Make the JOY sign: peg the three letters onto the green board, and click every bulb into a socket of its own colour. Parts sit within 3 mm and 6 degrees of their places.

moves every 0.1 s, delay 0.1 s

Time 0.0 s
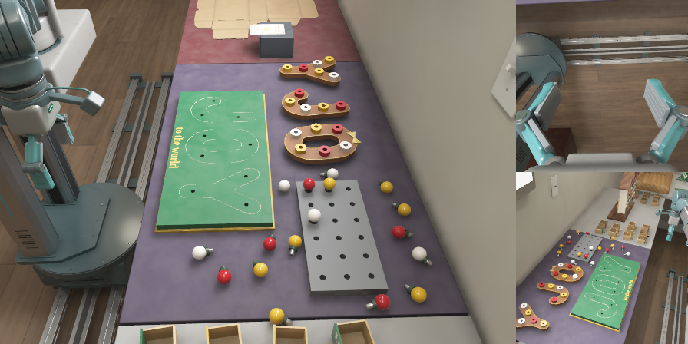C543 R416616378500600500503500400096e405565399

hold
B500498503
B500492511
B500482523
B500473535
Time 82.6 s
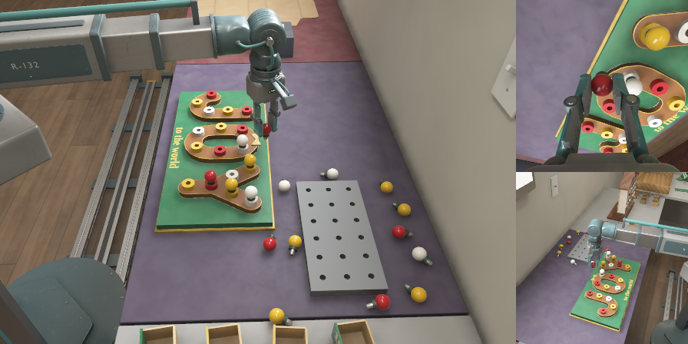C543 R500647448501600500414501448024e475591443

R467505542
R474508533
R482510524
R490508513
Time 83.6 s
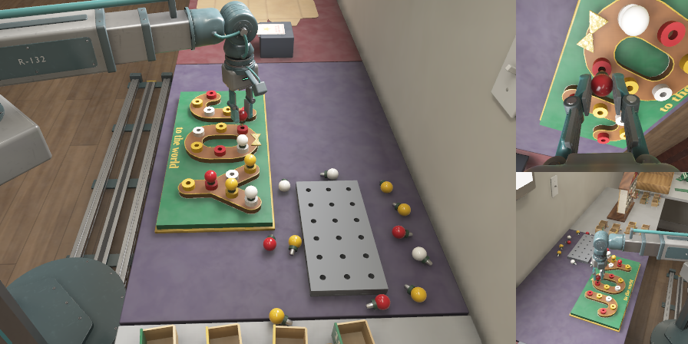C543 R489651462501600500414501448024e465594454

R500505500
R500507500
R500508500
R500510500
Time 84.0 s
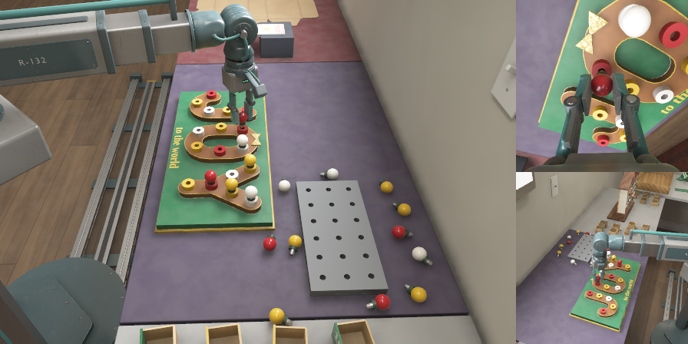C543 R489653462500600500414501448024e465596454

R501512500
R500513500
R500512500
R500512500
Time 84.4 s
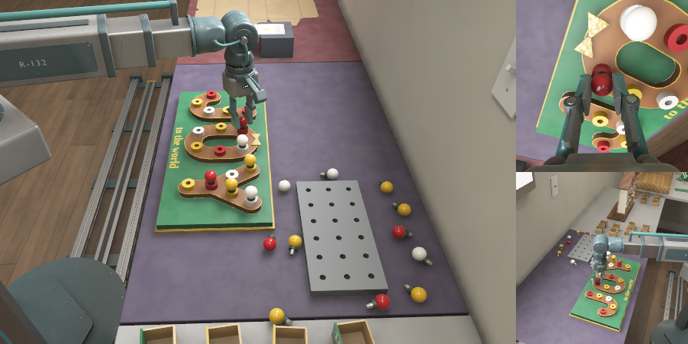C543 R489656462501600501414501448024e465598454

hold
hold
R500508500
R500505500
R500501500
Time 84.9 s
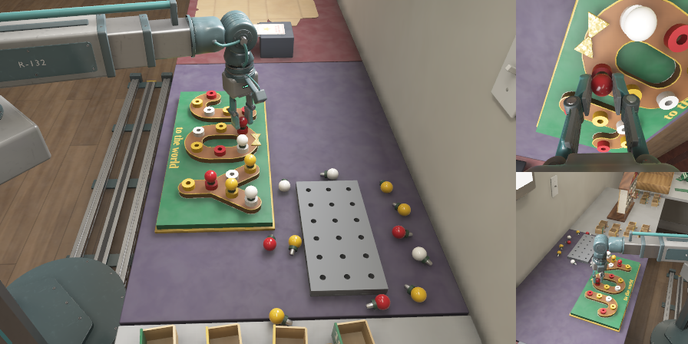C543 R489656462501600501414501448024e465598454

R500498500
hold
hold
hold
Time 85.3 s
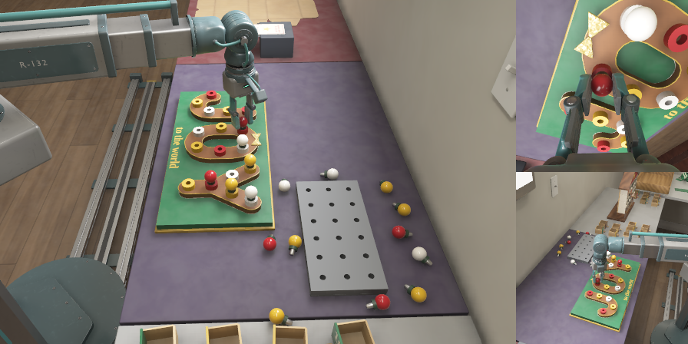C543 R489655462501600501414501448024e465598454

hold
R500499500
hold
hold
R500500500
R500501500500500500514
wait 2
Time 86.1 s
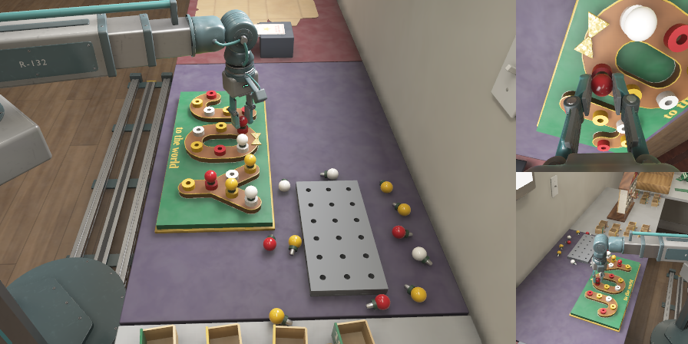C543 R489655462501600501414501448024e464598454

hold
hold
hold
hold
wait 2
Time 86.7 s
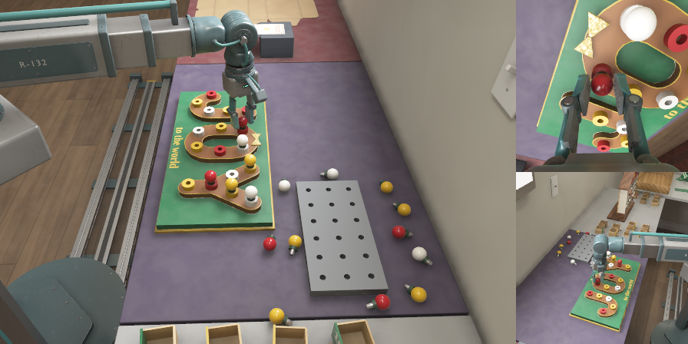C543 R489655462501600501414501448039e465598454

hold
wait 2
R500491500
R502483499
R511478493503502500500
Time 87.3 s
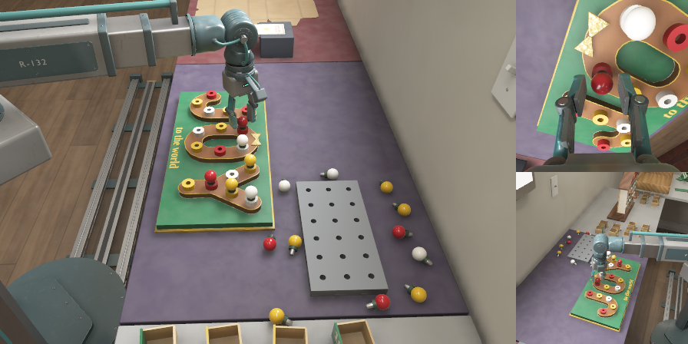C543 R489653462501600501414501448039e465596454

R522480486506504501500
R537485478510507501500
R547491472513509501500
R554496468514510501500
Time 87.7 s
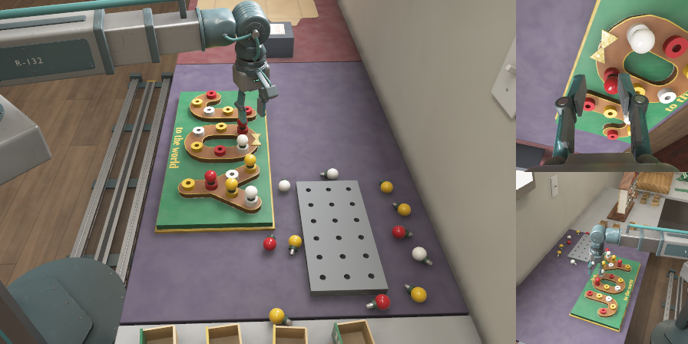C543 R499647456500599510411505454039e475591445

R555499467515510501500
R555502467515510502500
R555503467515511503500
R556505466515510503500
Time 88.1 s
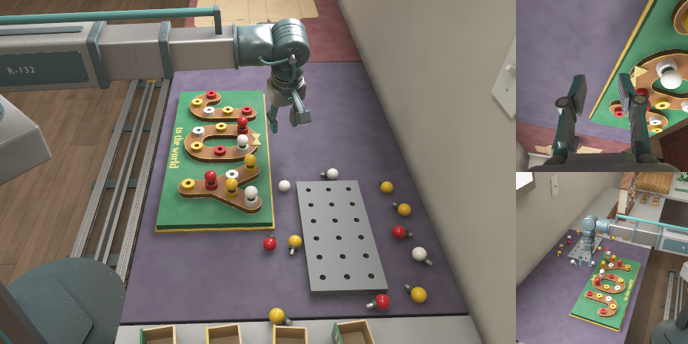C543 R518647445500596528406510467039e493593427

R556506466515510503500
R555507467515510503500
R555507467515510504500
R555508467515509505500
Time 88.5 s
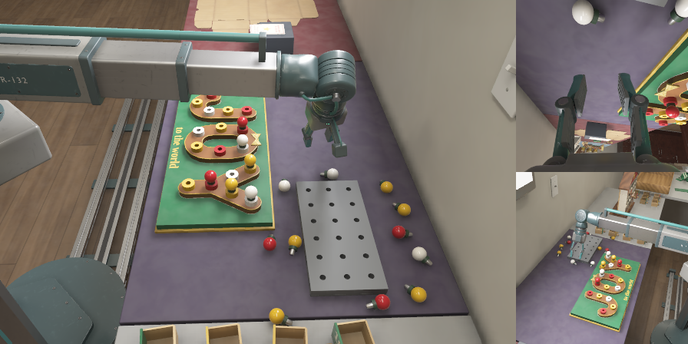C543 R538649433500589545402510480039e512598409

R555509467515509505500
R554511467515509505500
R553511468515509506500
R550512469514508506500
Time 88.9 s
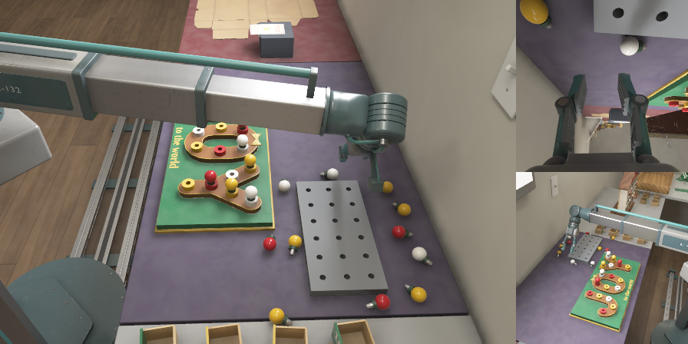C543 R559653421500578562400505494039e532606392

R546513473512507505500
R536514479509505504500
R525513485507504503500
R514510491
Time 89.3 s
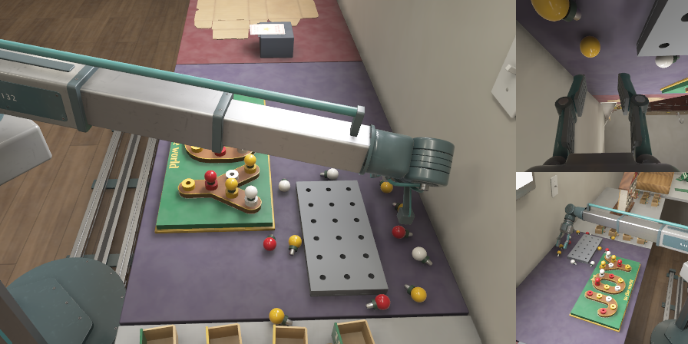C543 R571658414500571570400500500039e545614379

hold
hold
hold
R500506503
R501513505500499500500
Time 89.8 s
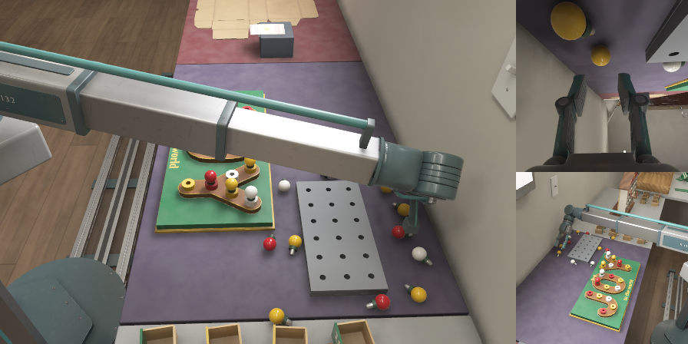C543 R571659413500571571400500500039e547616378

R501519507
R501520507
R500518506
R500515505
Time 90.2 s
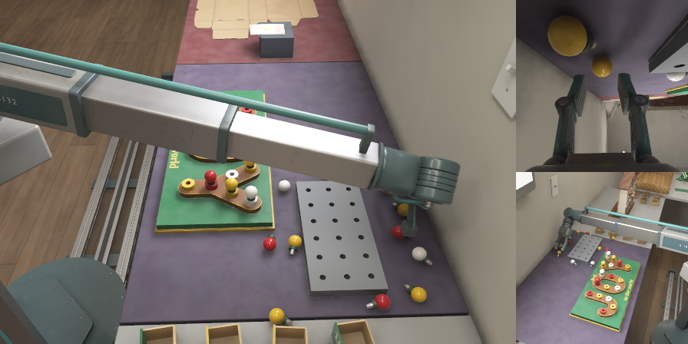C543 R572665416500570571400500500039e548622380

R500510503
R500507502
hold
hold
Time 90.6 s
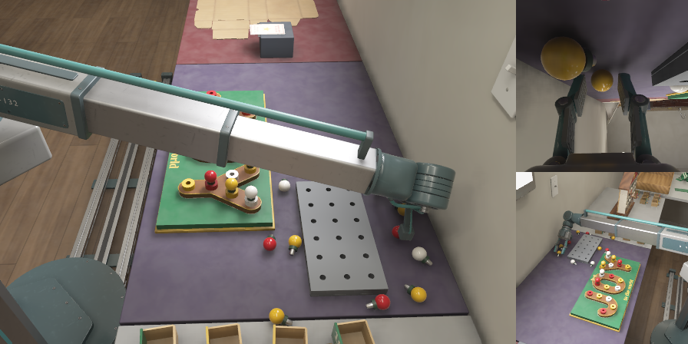C543 R572668417500571571400500500039e548624381

hold
R500500500500500500461
hold
hold
hold
